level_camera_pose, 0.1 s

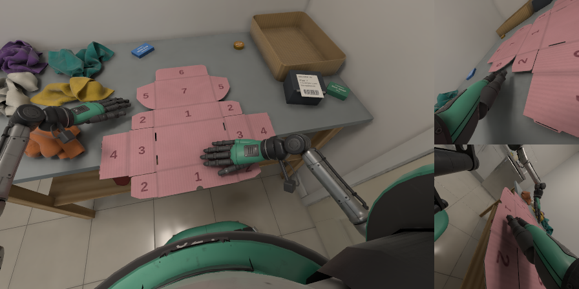R 67 541 245, -21 95 22, -98 -20 -6, 30, tips 55 104 74, 25 144 96, 3 154 101, -17 145 98, -39 120 89. L -369 526 379, 11 98 15, -55 18 -82, 29, tips 56 -104 74, 27 -143 97, 5 -153 102, -17 -145 97, -39 -121 88. Base. Camera 1286, 2 86 51, 100 -2 0
R517635311479595522402480494030t500500500i500500500m500500500r500500500l500500500 L408632345511598515445518418029t500500500i500500500m500500500r500500500l500500500 B500500500

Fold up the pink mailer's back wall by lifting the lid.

R517639310479595524402480493030i502500500m501501499l499502497 Lm500501501l500498497
